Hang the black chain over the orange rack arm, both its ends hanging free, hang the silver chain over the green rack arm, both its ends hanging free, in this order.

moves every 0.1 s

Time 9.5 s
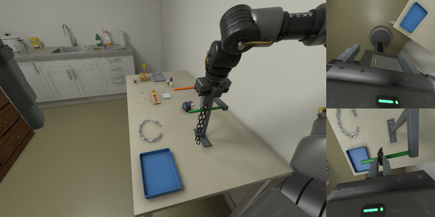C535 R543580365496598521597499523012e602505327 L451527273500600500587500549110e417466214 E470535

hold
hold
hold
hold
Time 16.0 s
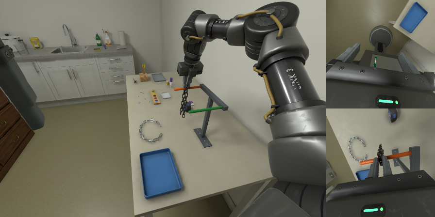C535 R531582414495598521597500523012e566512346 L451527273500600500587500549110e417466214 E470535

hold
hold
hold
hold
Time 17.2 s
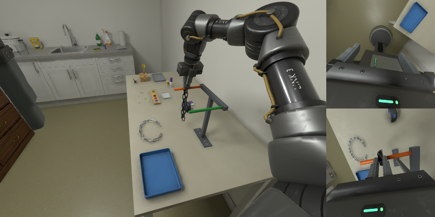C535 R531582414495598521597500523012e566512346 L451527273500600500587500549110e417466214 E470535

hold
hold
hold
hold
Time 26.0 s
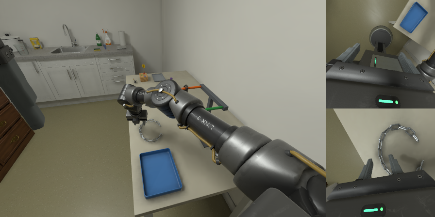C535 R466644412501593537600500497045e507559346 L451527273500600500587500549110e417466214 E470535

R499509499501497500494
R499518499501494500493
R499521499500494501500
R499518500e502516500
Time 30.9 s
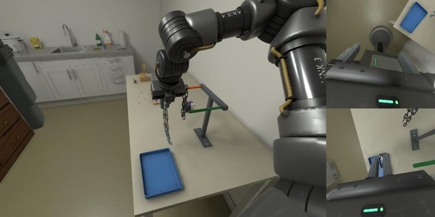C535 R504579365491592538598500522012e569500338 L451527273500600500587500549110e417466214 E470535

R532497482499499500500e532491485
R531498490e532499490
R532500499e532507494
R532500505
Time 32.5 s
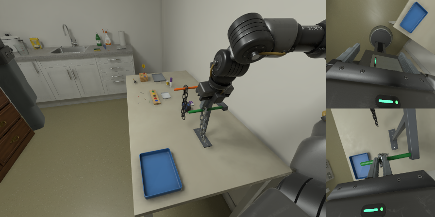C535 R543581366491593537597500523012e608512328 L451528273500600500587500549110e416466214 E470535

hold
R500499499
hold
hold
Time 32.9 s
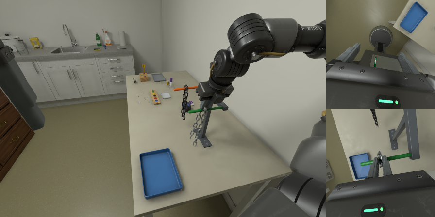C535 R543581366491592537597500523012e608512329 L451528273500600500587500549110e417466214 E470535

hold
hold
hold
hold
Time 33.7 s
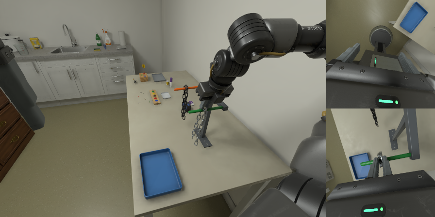C535 R543581366491593537597500523012e608512328 L451528273500600500587500549110e417466214 E470535

hold
hold
hold
hold
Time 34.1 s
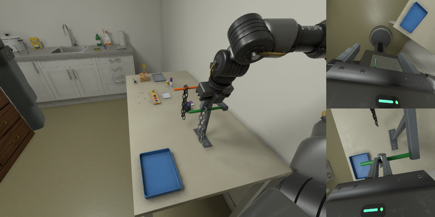C535 R543581366491593537597500523012e608512328 L451528273500600500587500549110e417466214 E470535

hold
hold
hold
hold
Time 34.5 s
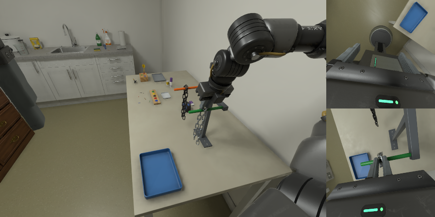C535 R543581366491593537597500523012e608512328 L451528273500600500587500549110e417466214 E470535

hold
hold
hold
hold
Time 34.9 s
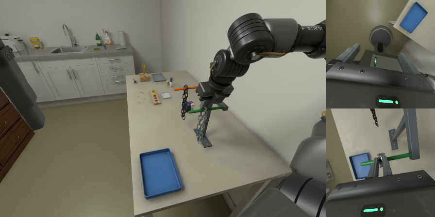C535 R543581366491593537597500523012e608512328 L451528273500600500587500549110e417466214 E470535

hold
hold
hold
hold
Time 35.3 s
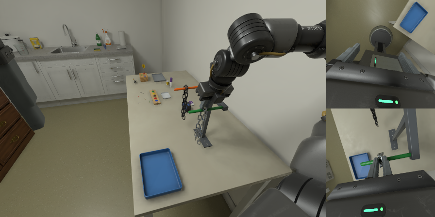C535 R543581366491593537597500523012e608512328 L451528273500600500587500549110e417466214 E470535

hold
hold
hold
hold
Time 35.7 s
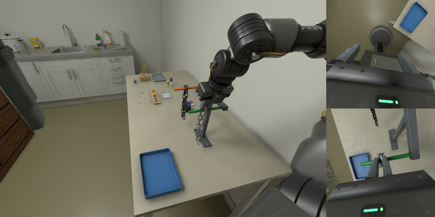C535 R543581366491593537597500523012e608512328 L451528273500600500587500549110e417466214 E470535

hold
hold
hold
hold
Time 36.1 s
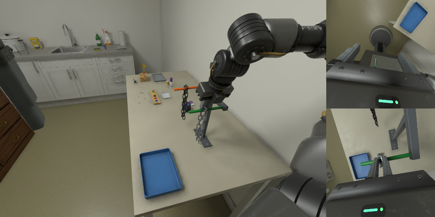C535 R543581366491593537597500523012e608512328 L451528273500600500587500549110e417466214 E470535

hold
hold
hold
hold
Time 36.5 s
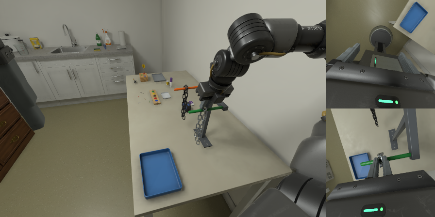C535 R543581366491593537597500523012e608512328 L451528273500600500587500549110e417466214 E470535

hold
hold
hold
hold
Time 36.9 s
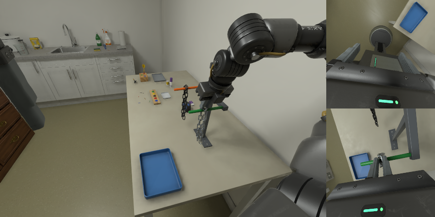C535 R543581366491593537597500523012e608512328 L451528273500600500587500549110e417466214 E470535

hold
hold
hold
hold
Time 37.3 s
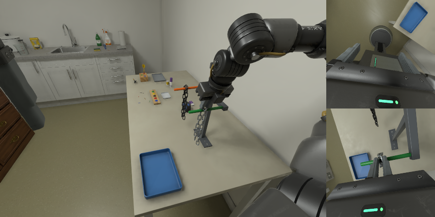C535 R543581366491593537597500523012e608512328 L451528273500600500587500549110e417466214 E470535

hold
hold
hold
hold
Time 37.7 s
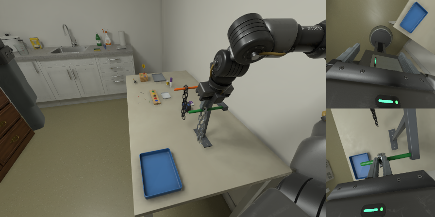C535 R543581366491593537597500523012e608512328 L451528273500600500587500549110e417466214 E470535

hold
hold
hold
hold
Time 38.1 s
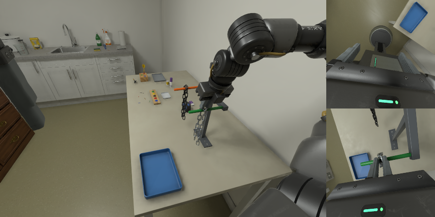C535 R543581366491593537597500523012e608512328 L451528273500600500587500549110e417466214 E470535

hold
hold
hold
hold
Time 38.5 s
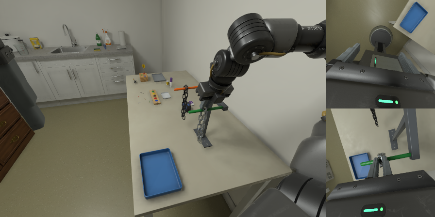C535 R543581366491593537597500523012e608512328 L451528273500600500587500549110e417466214 E470535

hold
hold
hold
hold
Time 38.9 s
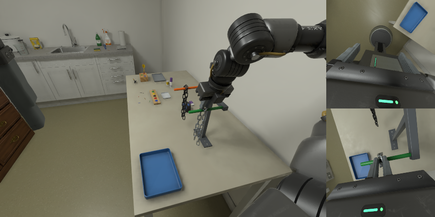C535 R543581366491593537597500523012e608512328 L451528273500600500587500549110e417466214 E470535

hold
hold
hold
hold
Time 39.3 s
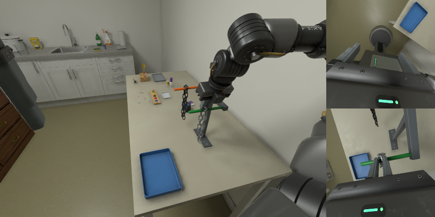C535 R543581366491593537597500523012e608512328 L451528273500600500587500549110e417466214 E470535

hold
hold
hold
hold
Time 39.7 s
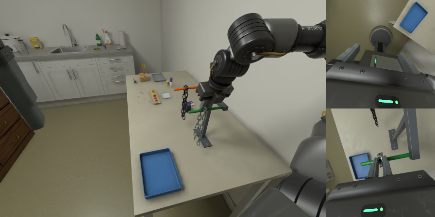C535 R543581366491593537597500523012e608512328 L451528273500600500587500549110e417466214 E470535

hold
hold
hold
hold
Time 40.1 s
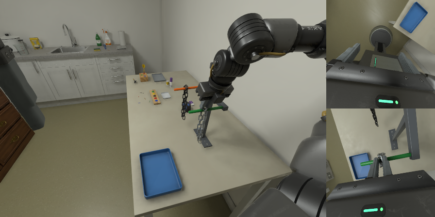C535 R543581366491593537597500523012e608512328 L451528273500600500587500549110e417466214 E470535

hold
hold
hold
hold
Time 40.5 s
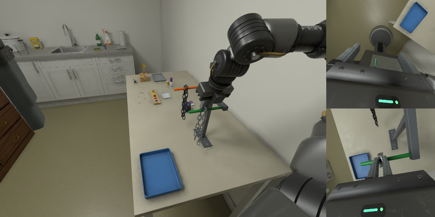C535 R543581366491593537597500523012e608512328 L451528273500600500587500549110e417466214 E470535

R500500500500500500526
hold
hold
hold
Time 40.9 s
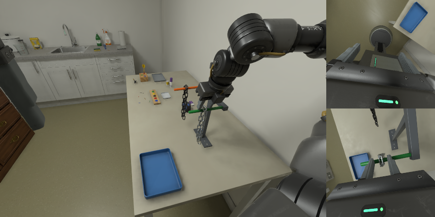C535 R543581366491593537597500523038e608512329 L451528273500600500587500549110e417466214 E470535

hold
hold
R500496499500500500507
R500486499
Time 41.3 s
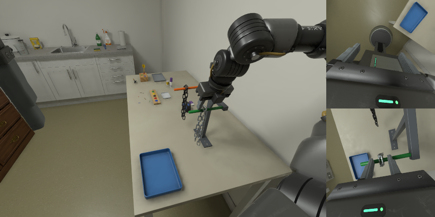C535 R543581366491593537597500523038e608512328 L451528273500600500587500549110e417466214 E470535

R499475498500500500509
R498467494
R497463487500500500510e497479485
R495463477e496474481
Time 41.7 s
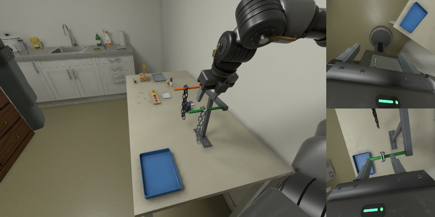C535 R542568364491593537597501523057e607506324 L451528273500600500587500549110e417466214 E470535

R492465470500500500509e495473479
R491468467e494474479
R492472469500500499504e495477479
R494478476e496483484
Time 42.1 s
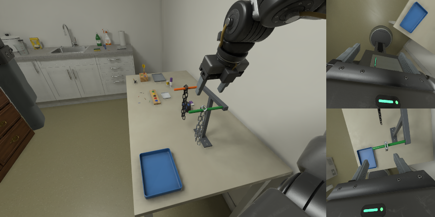C535 R539554351491592538597500523070e605495315 L451527273500600500587500549110e417466214 E470535

R497487485499500500500e498490490
R498494493
hold
R500501500
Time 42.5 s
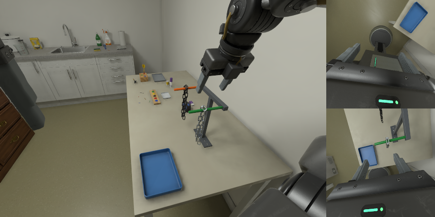C535 R538551347491592537597500523070e605493312 L451528273500600500587500549110e417466214 E470535

hold
hold
hold
hold
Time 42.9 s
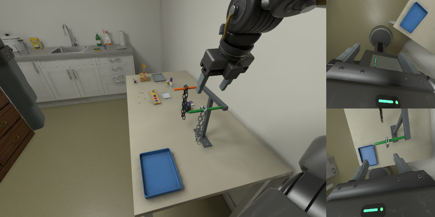C535 R538551347491593537597500523070e605493313 L451528273500600500587500549110e417466214 E470535

hold
hold
hold
hold
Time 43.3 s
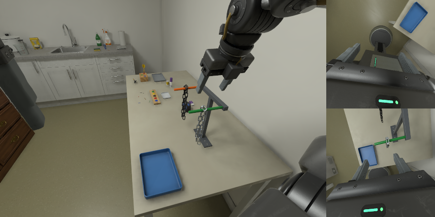C535 R538551347491593537597500523070e605493313 L451528273500600500587500549110e417466214 E470535

hold
hold
hold
hold
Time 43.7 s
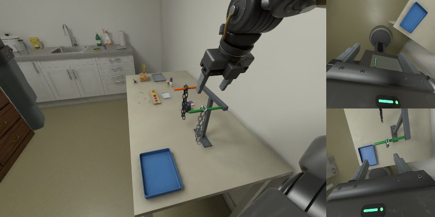C535 R538551347491593537597500523070e605493313 L451528273500600500587500549110e417466214 E470535

done
